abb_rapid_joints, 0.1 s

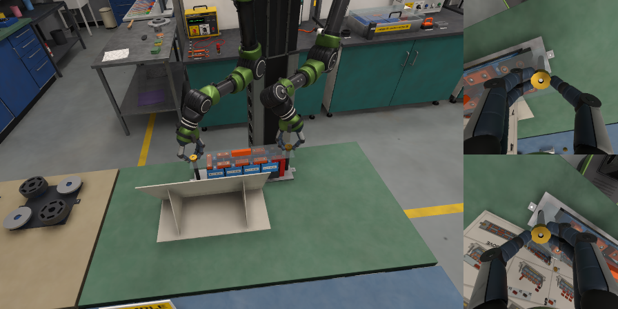R joints 54 -16 114 -9 -59 -166, 274 -515 150, 0 0 -100, -40 92 0, 23, tips 0 -22 145, 12 17 147, -12 18 147. L joints -60 14 81 -38 -109 -74, 360 -134 149, 0 0 -100, 59 81 0, 22, tips 0 22 145, 12 -17 147, -12 -17 147. Torso joints 813. Base. Camera 1054 -543 859, -71 17 -69, 30 95 -7
T_ROB_R: MoveAbsJ [54.2,-15.6,113.6,-9.1,-58.7,-165.8], vmax, fine, tool0;
T_ROB_R: g_MoveTo 22.8;
T_ROB_R: Set_thumb [0.0,-22.4,144.8];
T_ROB_R: Set_index [11.5,17.5,147.2];
T_ROB_R: Set_middle [-11.5,17.6,146.7];
T_ROB_L: MoveAbsJ [-60.0,14.4,80.5,-38.2,-109.1,-74.1], vmax, fine, tool0;
T_ROB_L: g_MoveTo 22.5;
T_ROB_L: Set_thumb [0.0,22.4,145.0];
T_ROB_L: Set_index [11.5,-17.5,146.9];
T_ROB_L: Set_middle [-11.5,-16.9,146.7];
Set_torso [812.7];
Set_base [0.0,0.0,0.0];

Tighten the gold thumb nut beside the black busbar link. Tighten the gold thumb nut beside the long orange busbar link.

T_ROB_R: MoveAbsJ [49.0,-13.3,111.8,-26.8,-68.6,-136.0], vmax, fine, tool0;
T_ROB_R: g_MoveTo 8.0;
T_ROB_R: Set_thumb [0.0,-13.4,141.8];
T_ROB_R: Set_index [11.5,7.5,143.2];
T_ROB_R: Set_middle [-11.5,7.6,143.7];
T_ROB_L: MoveAbsJ [-60.8,9.8,86.7,-40.1,-95.7,-93.4], vmax, fine, tool0;
T_ROB_L: g_MoveTo 7.2;
T_ROB_L: Set_thumb [0.0,9.9,140.6];
T_ROB_L: Set_index [11.5,-6.2,143.2];
T_ROB_L: Set_middle [-11.5,-5.3,142.9];
Set_base [-0.1,0.0,0.0];
